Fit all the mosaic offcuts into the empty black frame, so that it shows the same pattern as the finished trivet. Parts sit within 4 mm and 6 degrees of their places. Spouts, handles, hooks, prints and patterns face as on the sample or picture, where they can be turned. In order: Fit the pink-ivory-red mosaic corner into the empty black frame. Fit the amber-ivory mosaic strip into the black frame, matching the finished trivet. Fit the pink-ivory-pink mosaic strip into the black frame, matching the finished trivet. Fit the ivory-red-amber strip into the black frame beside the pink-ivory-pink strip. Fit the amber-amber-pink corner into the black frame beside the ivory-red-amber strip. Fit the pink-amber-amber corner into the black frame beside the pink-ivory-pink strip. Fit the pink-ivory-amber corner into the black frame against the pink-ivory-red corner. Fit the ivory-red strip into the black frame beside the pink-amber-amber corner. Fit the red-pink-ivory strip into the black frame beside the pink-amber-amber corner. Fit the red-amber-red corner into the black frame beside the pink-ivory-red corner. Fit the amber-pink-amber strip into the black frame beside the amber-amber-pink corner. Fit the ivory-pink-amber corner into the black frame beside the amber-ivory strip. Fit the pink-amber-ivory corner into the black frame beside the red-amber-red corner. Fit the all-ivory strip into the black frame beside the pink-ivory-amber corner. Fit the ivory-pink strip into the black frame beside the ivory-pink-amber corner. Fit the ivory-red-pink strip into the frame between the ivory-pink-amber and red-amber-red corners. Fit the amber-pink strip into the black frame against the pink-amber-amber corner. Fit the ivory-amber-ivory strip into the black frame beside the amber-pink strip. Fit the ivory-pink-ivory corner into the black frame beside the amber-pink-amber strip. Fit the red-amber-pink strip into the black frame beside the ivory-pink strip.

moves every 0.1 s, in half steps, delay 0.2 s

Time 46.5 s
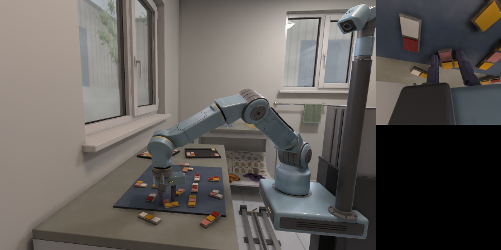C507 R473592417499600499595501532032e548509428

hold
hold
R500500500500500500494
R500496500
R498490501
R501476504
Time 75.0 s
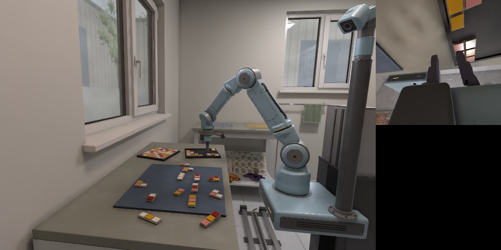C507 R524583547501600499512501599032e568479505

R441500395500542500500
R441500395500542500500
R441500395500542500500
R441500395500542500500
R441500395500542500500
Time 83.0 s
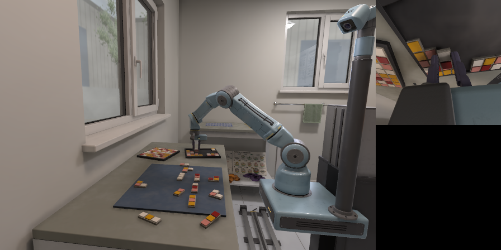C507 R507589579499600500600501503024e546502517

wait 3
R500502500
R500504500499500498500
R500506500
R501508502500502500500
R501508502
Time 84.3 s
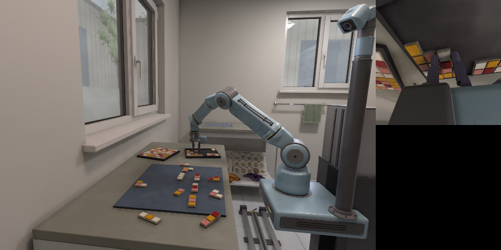C507 R507591579499600500600501502023e545504517

hold
hold
R500500500
hold
R500500500500500500510
R500500500500500500504
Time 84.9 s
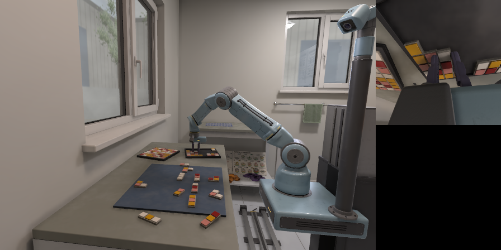C507 R506592579499600500600501502023e545504517

hold
hold
hold
R500498500
hold
R498494501
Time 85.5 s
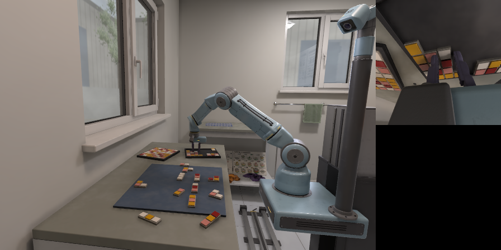C507 R506592578499600500600501502028e545504517

R500488500500500500504
R499476496
R498466487
R498466468
R498472446500502500500
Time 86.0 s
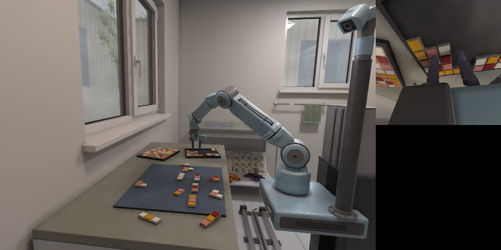C507 R506588578499600500600501502032e546503516

R495482420500504500500
R494492399e505464423
R495498386499504498500
R495500379
R495500379500504500500
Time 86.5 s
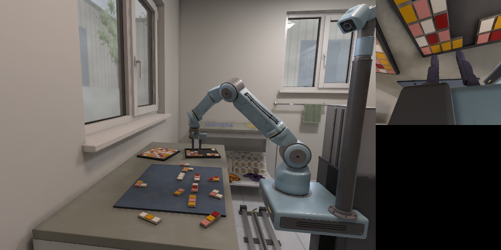C507 R505583558499600500600501499032e548494503

R493500380500504500500
R494500377500504500500
R495500379500504500500
R494500382500504500500
R493500380500504500500
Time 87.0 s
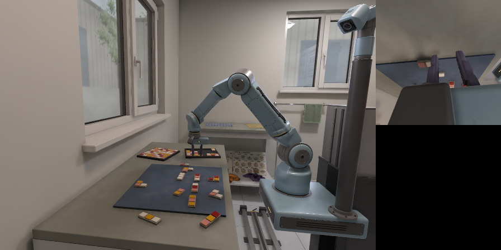C507 R504583525499600500600501495032e553485481

R493500380
R494500382500504500500
R495500386
R495500393500504500500
R495502412
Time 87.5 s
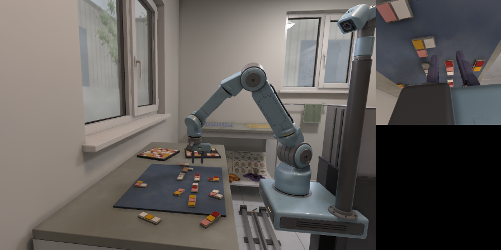C507 R503583492498600500600502491032e560482463

R496508436
R498518463
R498526482
R500522493
R501514497
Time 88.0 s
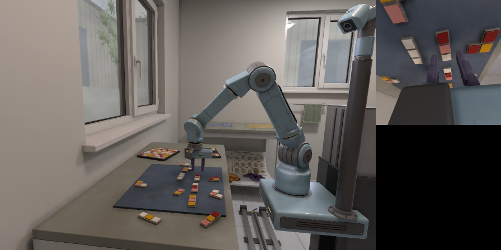C507 R502585474498600500599502490032e563482452

R500506500
hold
hold
R501500502500502500500
hold
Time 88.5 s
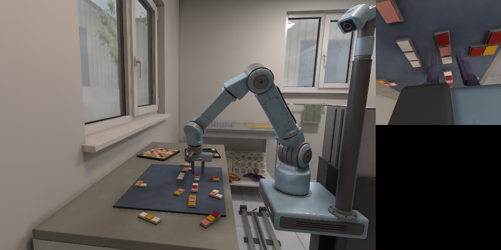C507 R502588473498600500599502490032e561484452

R500500500
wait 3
R500504500500498500500
R499506498
R499510498500498500500
R499514498
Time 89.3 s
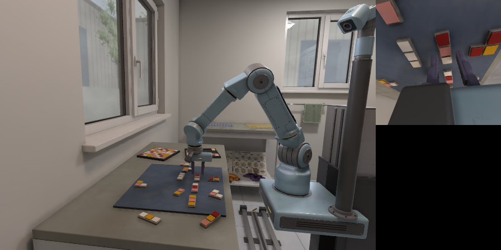C507 R502588473498600500599502490032e561484452

R500514500
R500512500
R500508500
R500504500498500501487
hold
